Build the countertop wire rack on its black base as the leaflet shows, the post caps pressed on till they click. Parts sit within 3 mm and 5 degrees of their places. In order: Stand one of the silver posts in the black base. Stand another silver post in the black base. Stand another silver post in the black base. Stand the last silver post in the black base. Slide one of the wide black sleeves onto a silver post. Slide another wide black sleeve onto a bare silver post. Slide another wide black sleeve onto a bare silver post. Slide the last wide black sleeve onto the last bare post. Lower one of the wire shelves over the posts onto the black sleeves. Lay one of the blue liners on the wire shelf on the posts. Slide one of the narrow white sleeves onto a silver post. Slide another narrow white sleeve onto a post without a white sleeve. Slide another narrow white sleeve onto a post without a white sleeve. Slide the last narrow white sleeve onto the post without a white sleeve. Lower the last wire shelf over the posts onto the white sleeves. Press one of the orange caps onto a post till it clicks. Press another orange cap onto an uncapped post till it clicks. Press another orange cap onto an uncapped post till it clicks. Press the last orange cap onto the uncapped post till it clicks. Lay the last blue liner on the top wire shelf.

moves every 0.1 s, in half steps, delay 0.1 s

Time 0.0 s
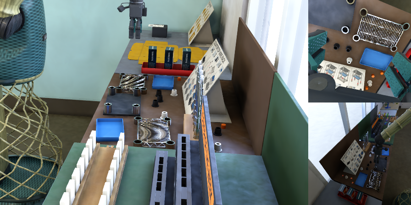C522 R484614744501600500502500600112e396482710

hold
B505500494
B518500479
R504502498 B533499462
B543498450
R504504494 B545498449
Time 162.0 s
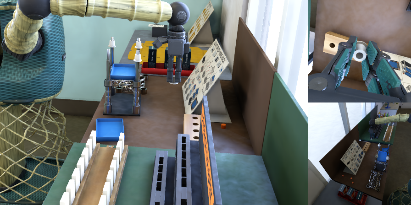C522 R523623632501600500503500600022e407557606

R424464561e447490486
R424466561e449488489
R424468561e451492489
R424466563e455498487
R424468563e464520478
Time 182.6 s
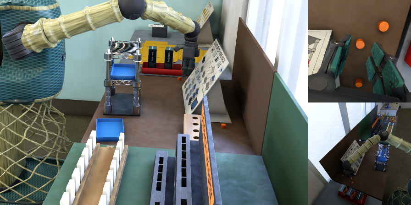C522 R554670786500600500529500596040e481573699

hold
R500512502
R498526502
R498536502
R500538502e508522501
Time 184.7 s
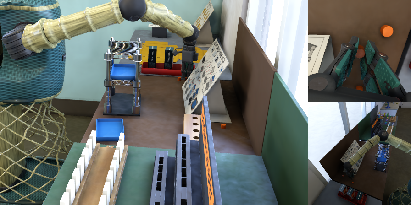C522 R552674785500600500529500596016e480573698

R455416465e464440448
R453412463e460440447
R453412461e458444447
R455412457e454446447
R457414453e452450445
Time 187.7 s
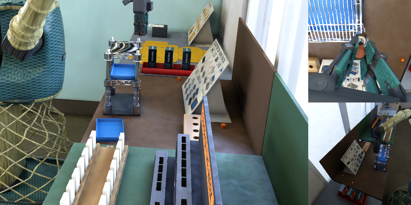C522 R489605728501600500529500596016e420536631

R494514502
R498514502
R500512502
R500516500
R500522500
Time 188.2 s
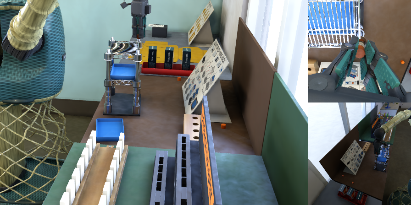C522 R489609728501600500529500596016e421537631

R500524500
R500520502
R500522500
hold
hold
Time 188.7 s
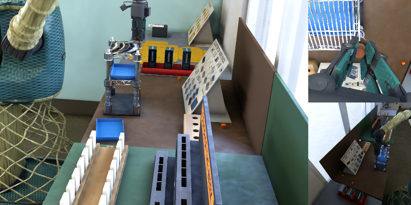C522 R489611729501600500529499596016e421537631

R502520500
R502512500e508508497
R502504500
R500496500
R498490500
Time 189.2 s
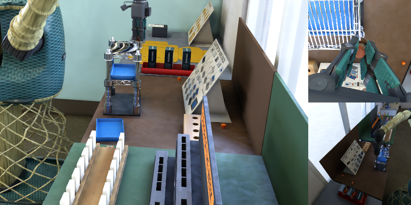C522 R489611728500600500529500596016e421538630

hold
hold
hold
R500502502
R500506502
R500504502
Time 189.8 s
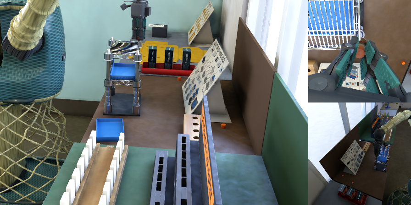C522 R489611728501600500529500596015e421538630

R500502500500500500519
hold
hold
hold
R500496502
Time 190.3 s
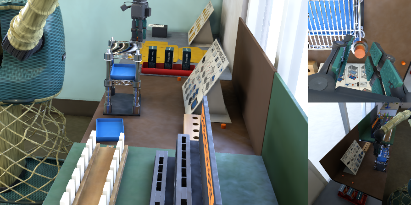C522 R489611728501600500529500596035e421538630

R500482502
R500468502e494496502
R502462506e496494506
R509464513500500500506e503488516
R525478538e523482539
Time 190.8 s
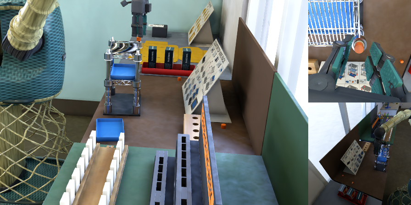C522 R489604729501600500529499596035e421536632

R540492561e544482559
R551514575500494500500e561490568
R554532579500488500500e569500571
R551550575500484500500e573512567
R549562571500480500500e572524559
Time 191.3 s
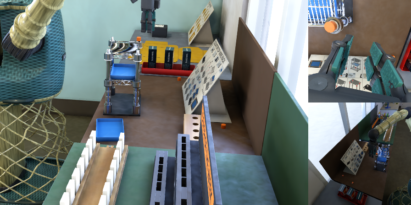C522 R501607747500600500523500597041e437534650

R549568565502476498500e570530555
R548572563502476498500e566534554
R548572561500482498500e564534558
R548572561500488498500e560536560
R550574561e556536560
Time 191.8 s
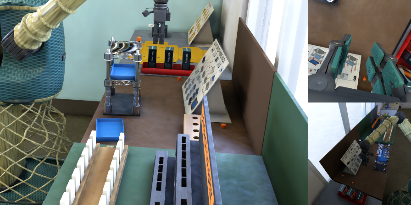C522 R515625764500600499505501600041e455543667

R550574559e554538562
R550572559e550540563
R548574559e549544565
R548574557e547548565
R550574557e545550565
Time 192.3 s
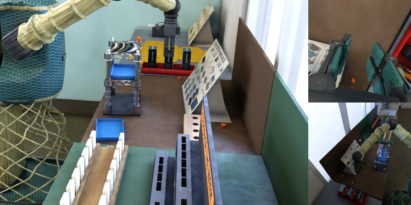C522 R529645781500600499503501600041e470555685

R550576557e543552565
R548576555e538554564
R541568547e532552556
R533558538
R522542525
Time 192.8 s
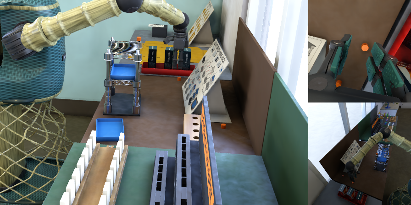C522 R541663794500600499503501600041e478567699

R513528513
R506514504
R502504500
hold
hold
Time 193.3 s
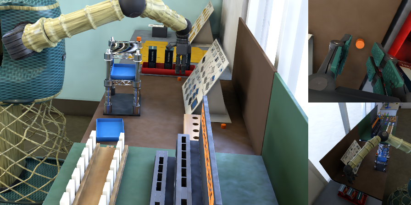C522 R544670798501600500503500600041e480571705

R500512500
R498526500
R498536502e508522501
R498538502
R500532500
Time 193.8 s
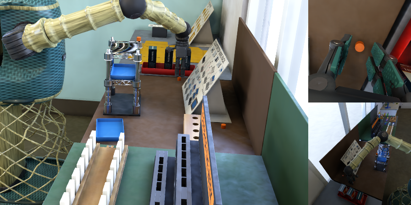C522 R544676798501600500503500600041e482575705

R500520500
hold
R498502500
R500500500500500500460
hold
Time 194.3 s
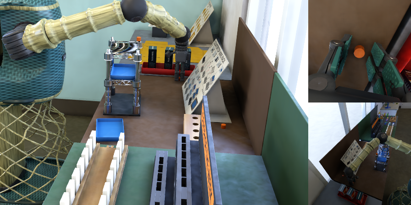C522 R544680798501600500503500600040e482576706

hold
hold
R500498500
R498488498
R496476494
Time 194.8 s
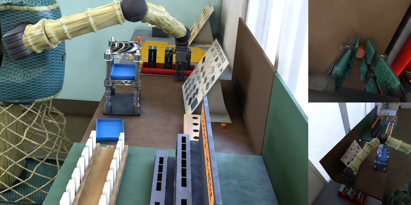C522 R544680798501600500503500600016e482576705

R489462479e490476473
R479454461e485468453
R472446444e476458438
R465436434e469450428
R461434429e465452422
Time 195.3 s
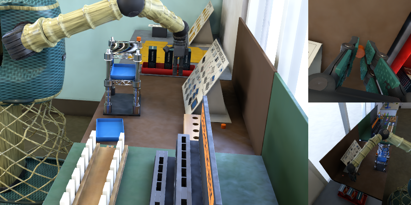C522 R540669790502600500503500600016e478568696

R463434426
R463436426
R463434428e455460425
R463434428e455466425
R465434426e451468427
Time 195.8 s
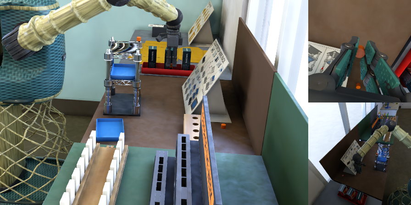C522 R529651770502600500503500600016e467555675

R467432428e447470429
R467430428498498502500e447472431
R467430428498494502500e445476432
R465434428500492502500e443480432
R463436428500490502500e441486434
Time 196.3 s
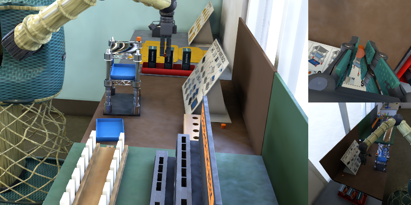C522 R519631748501600500500500600016e449546651

R463434426498490502500e441490434
R461438425498490502500e439494434
R457442425498490500500e437496434
R453448423498490500500e435502432
R450452421498490502500e433506432
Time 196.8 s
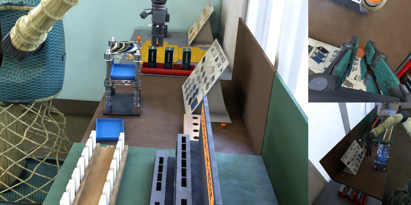C522 R507615728502600500491500600015e431545632

R446458421500490502500e431514433
R442464422500490502500e429520433
R440470420498490502500e429526433
R438476420498490502500e429530435
R436480420498490502500e427536435
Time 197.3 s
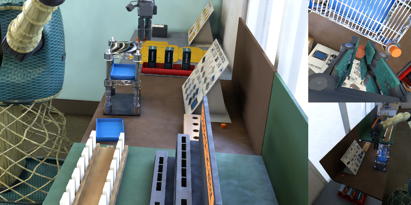C522 R493605708501600501482499598015e415549616

R434484420e425542437
R434488420498496500500e424548439
R435492424e428552445
R439496434e437552452
R450500445
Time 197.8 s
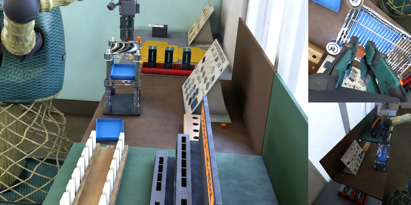C522 R474601685502600501477500597015e391565596

R465506462
R477508480
R489506491
R498500498
hold
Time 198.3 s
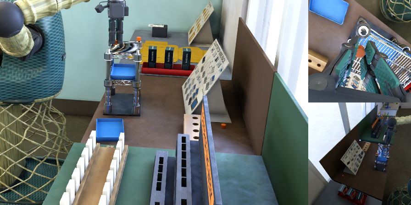C522 R467603677501600500477500597015e385571592

hold
R484504497
R470510494
R465512492
R472512494
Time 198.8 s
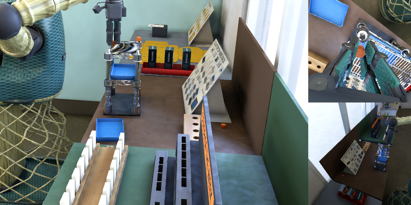C522 R462604676501600500477500597015e382574590

R484512499500500502500
R494512500
R500514502
R500514502
R500518502
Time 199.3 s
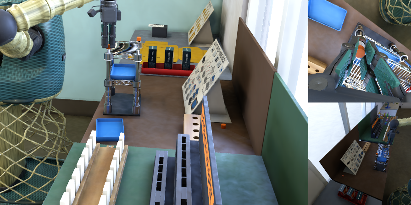C522 R460608676500600500477500597015e381577589

R500522502
R500522500
R500522500
R500522500
hold
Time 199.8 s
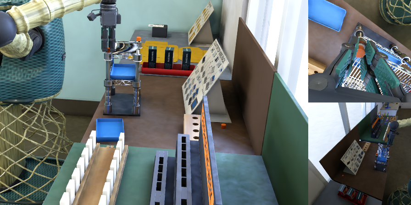C522 R459611676501600500477500597015e380578588

hold
hold
R502514500
R502506500
R502498500
R500492502e504502500
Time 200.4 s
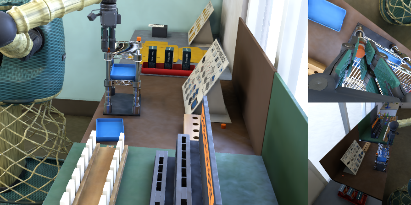C522 R459611676500600500477500597015e380578589

R500492502
hold
hold
hold
R500500502
R500504502
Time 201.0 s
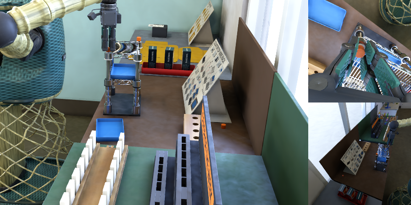C522 R460610676500600500477500597015e381578588

R498504502
R498502502500500500519
R500502500
hold
hold
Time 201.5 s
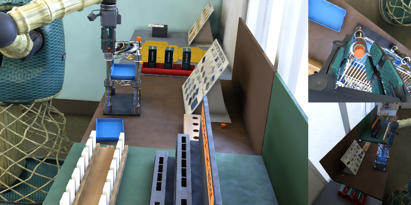C522 R459611676500600500477500597035e381579588

R500496502
R500482502
R500470502
R502466500
R510470497500500500506
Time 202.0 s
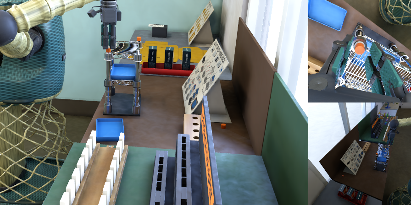C522 R460606675500600500477500597035e381576589

R533476488500496500500
R557484478500492500500
R576492469500482498500
R588496464500474496500e537496509
R590502462500468496500
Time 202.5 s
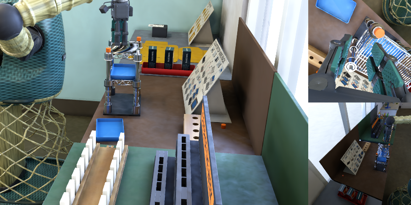C522 R476602668501600501465500594041e387572592

R586510464500464498500
R584514464500464496500
R582516464502464496500
R582522462502464496500e537510508
R580528462502464496500e539512507
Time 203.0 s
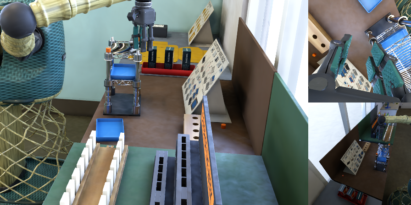C522 R499605658502600503436499576041e397572595

R580532464500464496500e539510509
R578534467500464496500
R576538467502464496500
R576540469502464496500
R576544471502464498500
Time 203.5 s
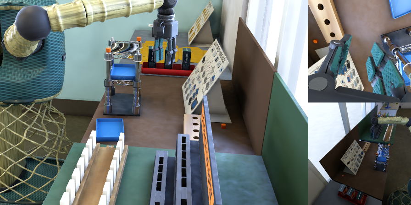C522 R520615648503600506414500550041e409574599

R576548475502464498500e551518517
R575550479502464496500e551522517
R573552481502464496500e554520520
R571554487502464498500e556520524
R572558493502464498500e560522528
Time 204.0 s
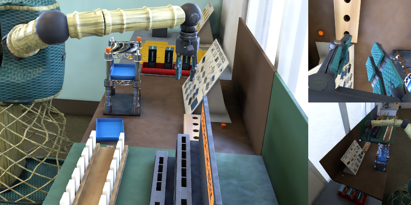C522 R539627642502600509402500522041e421578603

R570560499502464498500e562524532
R570560503502464498500e565526536
R571560509502464498500e567528539
R567562513502464498500e567532541
R565564518502462498500
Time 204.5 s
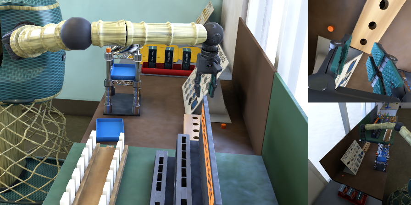C522 R560645643498599512401500484041e443586615

R564564522502464500500
R564566526502466500500
R564568528502468498500
R556562528500476498500
R544554525500486498500e547540545
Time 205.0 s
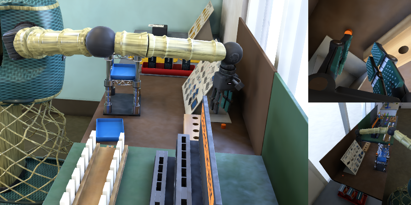C522 R577663649494599512410500456041e461597631

R529540518500494498500e528532528
R515528511e517520515
R506512506
hold
hold
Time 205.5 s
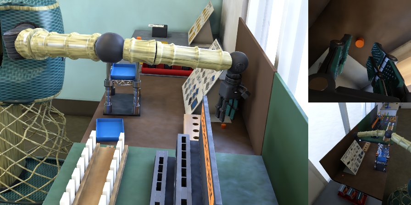C522 R581670651494599512412500453041e466602636

hold
R498512502
R498526502
R500536502
R500538502
R498532502
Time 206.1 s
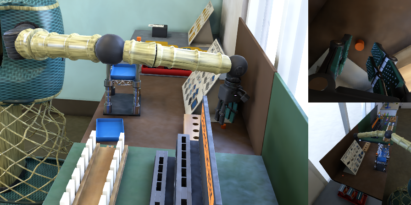C522 R581675651494599512412501453041e466604636

R498520502
R500508502
hold
hold
R500498500500498500460
